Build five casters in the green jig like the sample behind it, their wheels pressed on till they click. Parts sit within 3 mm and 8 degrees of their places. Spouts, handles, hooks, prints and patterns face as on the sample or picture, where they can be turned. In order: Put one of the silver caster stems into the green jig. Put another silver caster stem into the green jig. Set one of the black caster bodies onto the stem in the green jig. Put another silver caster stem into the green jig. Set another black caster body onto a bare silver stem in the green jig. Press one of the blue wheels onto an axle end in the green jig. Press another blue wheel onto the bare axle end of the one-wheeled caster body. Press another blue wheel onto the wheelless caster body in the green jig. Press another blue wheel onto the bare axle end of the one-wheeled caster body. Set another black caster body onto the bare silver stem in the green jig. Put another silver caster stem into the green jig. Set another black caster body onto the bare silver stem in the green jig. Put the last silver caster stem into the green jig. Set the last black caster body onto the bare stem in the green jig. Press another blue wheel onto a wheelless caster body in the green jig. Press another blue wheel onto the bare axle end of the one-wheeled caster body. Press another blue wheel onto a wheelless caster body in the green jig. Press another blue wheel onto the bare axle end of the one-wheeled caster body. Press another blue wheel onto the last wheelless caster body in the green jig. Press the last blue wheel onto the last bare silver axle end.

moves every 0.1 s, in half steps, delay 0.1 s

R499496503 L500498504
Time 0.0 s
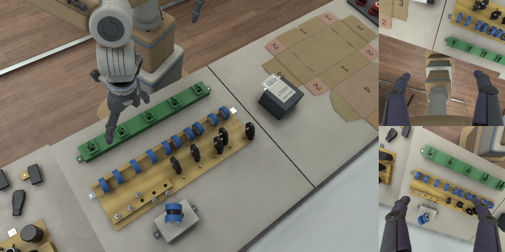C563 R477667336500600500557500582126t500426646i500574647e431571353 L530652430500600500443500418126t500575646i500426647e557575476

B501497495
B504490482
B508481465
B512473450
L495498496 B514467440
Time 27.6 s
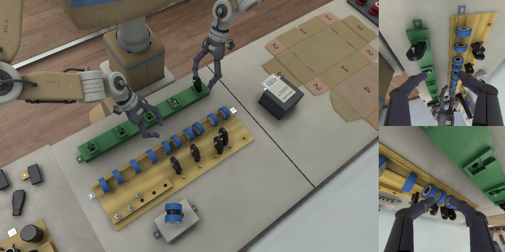C563 R494717353556582486525500597029t500477646i500522647e409637339 L532702394481588457555473421060t500539646i500462646e591623453

R471492399500506500500 L528520412496498489500e468500449
R470490397498506501500 L530520409496498489500
R470490397498506501500 L529520407496496489500
R470492397500506500500 L529520407496496489500
R471494399499508498500 L528520412497498490500
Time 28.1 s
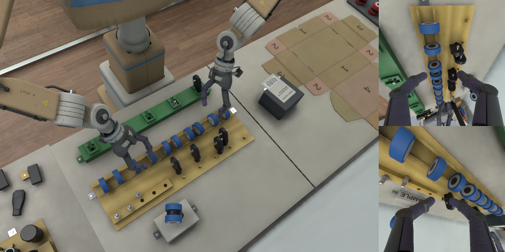C563 R486716325554582483531500595029t500477646i500522647e399630337 L540708369490589455554467423060t500539646i500462646e582623440

R473500405 L527520419497498490500
R476506419498506501500 L524516430497498490500
R486514448 L517510449496498493500
R494518478 L511506471497498495500
R498512497 L506502490
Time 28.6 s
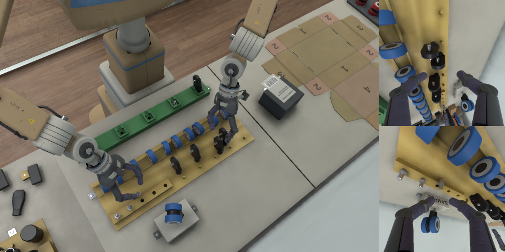C563 R480718305554582480535500594029t500477646i500522647e399629337 L545713351497588453553462424060t500539646i500462646e570626429

L503498498
hold
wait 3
R500496504 L500498504
R501496506 L501500506
hold
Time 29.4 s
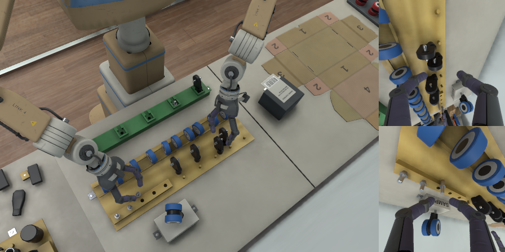C563 R480720304554582480535500594029t500477646i500522647e400630337 L546713350498588453553461425060t500539646i500462646e569626428

hold
hold
R501506502t500506500i500495500 L502518499t500495500i500505500
R502516499 L505542497
R502524499t500506500i500495500 L505560497t500495500
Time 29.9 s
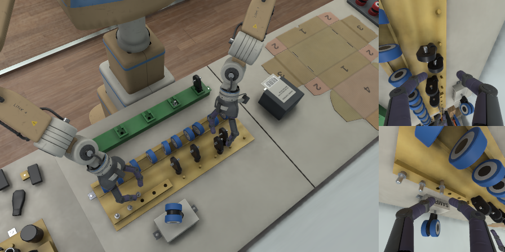C563 R480721304554582480535500594024t500480646i500521647e400630337 L547717349498588453553461425057t500537646i500464646e568627428

R501524502t500506500i500495500 L505560497t500495500i500504500
R500518504t500506500i500495500 L502544499t500495500i500504500
R499508503t500506500i500495500 L501526502t500495500i500504500
R501500502t500506500i500495500 L502510503t500495500i500504500
Rt500506500i500495500 Lt500495500i500504500
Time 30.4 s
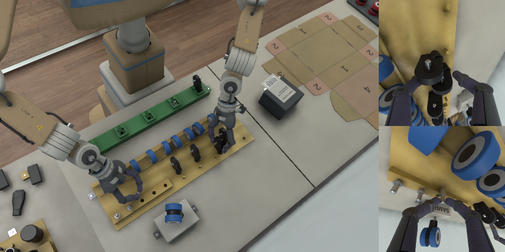C563 R480726304554582480535500594008t500489646i500514647e403633338 L547729348498588453553461425044t500530646i500469646e560636427

R500498504t500501499i500498499 Lt500495500i500504500
Rt500504497i500492496 Lt500495500i500504500
Rt500508495i500486493 Lt500499500i500500501
Rt500511495i500484493 Lt500489496i500517495
Lt500477491i500534486
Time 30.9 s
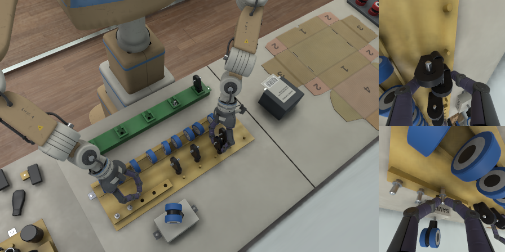C563 R480726304554582480535500594004t500491646i500511646e403634338 L547729348498588453553461425037t500525646i500472647e560636427

R501494502 L499494503t500469485i500545476
R499482503e504490495 L499486503
R500468504e496478493 L500474504t500469485i500544476
R500444512 L500452507
R501428525 L492436514t500470486i500545476
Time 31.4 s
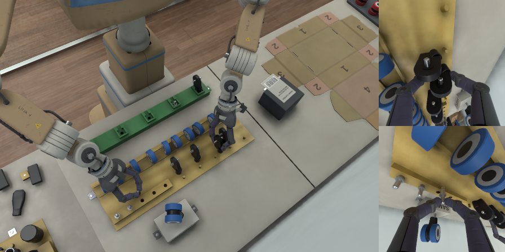C563 R480722304554582480535500594003t500492645i500511646e402631338 L547726348498588453553461425032t500522645i500474646e561635427

R505438557500496500500 L472436532501502502500
R507462588500492500500 L455450554e535470512
R508484606500490500500 L442470568501500502500
R506496610500492500500 L436486574504500502500
R507504612502492499500 L431498577
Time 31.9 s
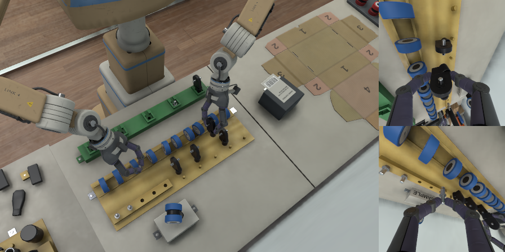C563 R482712323554582482530501595003t500492645i500511646e395626337 L537714359497588453553461424032t500522645i500474646e571627431

R509502611502492499500e508516502 L433498576
R509504611500490500500 L433498576503500501500
R509502611500490500500 L433498576504500502500
R507502612501492502500 L433500576
R508504609500492500500 L435500575504500502500e472516488
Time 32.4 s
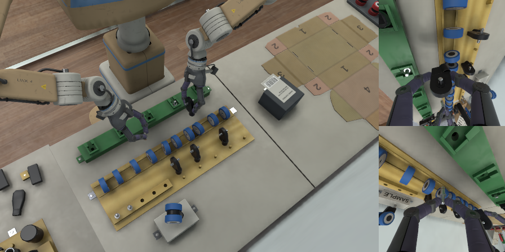C563 R484713352556582487523500597003t500492645i500511646e396631339 L520714379496589455553464423032t500522645i500474646e571631432

R507508600500492500500 L441502566
R505510589500492500500 L450506557
R503512561 L468512537
R502514536 L483512522
R502510515 L494508510
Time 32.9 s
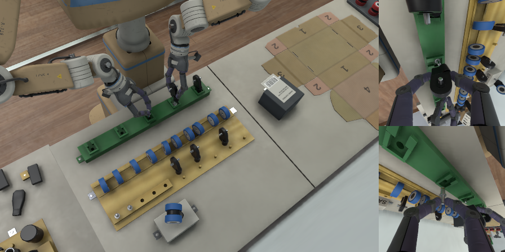C563 R485716373556582490518500598003t500492645i500511646e402641343 L507716392495590456554465423032t500522645i500474646e564637430

hold
hold
hold
hold
R500504500501500502500 L500500500504500502500
R501510497503500501500 L502504499505500504500
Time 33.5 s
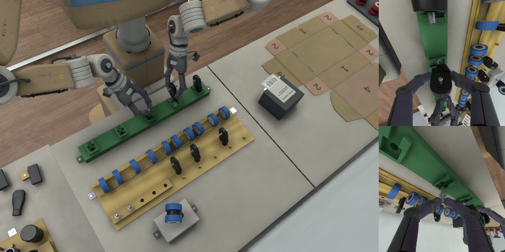C563 R485718374556582490518500598003t500492645i500511646e402643344 L507717393495590456553466423032t500522645i500474646e563638430

R502512499503500501500 L502510499504500502500
R499510503 L501514502
R499508503 L499516503
R499508503 L501518502501500502500
R500510504 L504522502504500502500
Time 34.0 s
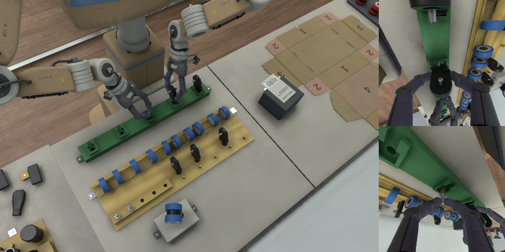C563 R485721373556583491518499598003t500492645i500511646e402644344 L507720392493591459554468422032t500522645i500474646e564639431

R502512503 L504528502505500504500
R501512502 L505536504506500503500
R501510502 L505540504
R500510500e506502499 L505538504t500469486i500543479
R500508500 L502530503
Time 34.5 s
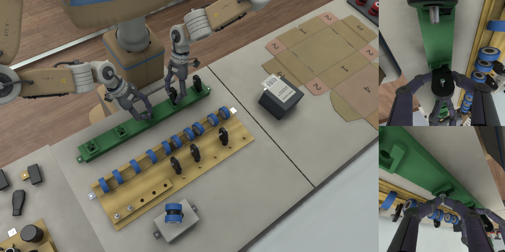C563 R485724374556583491518499598003t500492645i500511646e402645345 L507723392491591460555471422031t500525645i500477643e565640433

R500504500 L504516502i500539482
R500502500 L502502503501502497500
L502500503
Li500541479
hold
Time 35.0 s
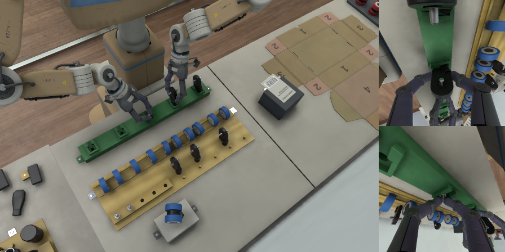C563 R485726373556583491518498598003t500492645i500511646e403646345 L507723392492591460554471421032t500524645i500476645e565640432

hold
L501510502503498498500
L499516503506498499500
R499498503 L499528503
L502538503505498501500
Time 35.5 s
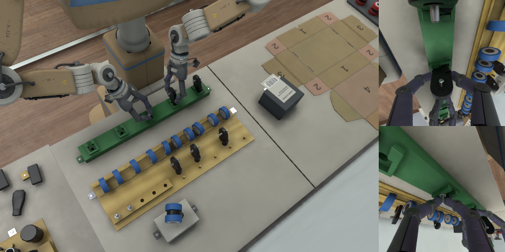C563 R485726373556583491518499598003t500492645i500511646e403646345 L507724392492592462555472421032t500524645i500476644e564640432

hold
hold
L502512503503500498500
L500500504502500499500
L502498503
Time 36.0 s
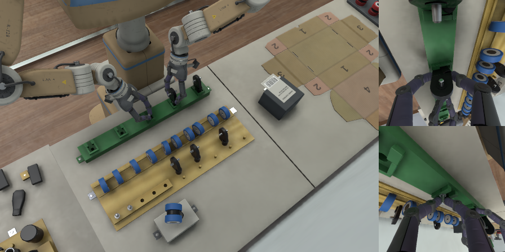C563 R485726373556583491518499598003t500492645i500511646e403646345 L507725392493592462555472421031t500524645i500476644e563641432

hold
hold
L500500504
Rt500507497i500488495 Lt500476491i500534486
Rt500502499i500496499 Lt500491498i500512497
R501498502t500499500i500501500 L501498502t500501500i500499500
